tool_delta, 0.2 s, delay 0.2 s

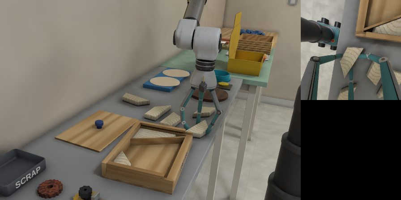R 177 445 875, 0 100 0, -76 0 65, 57, tips 0 -37 200, 29 18 199, -29 18 200. Base. Camera 463, 2 37 93, 100 -4 0

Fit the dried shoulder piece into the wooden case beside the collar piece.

R501500484500500501485t500515497i493490497m508489497
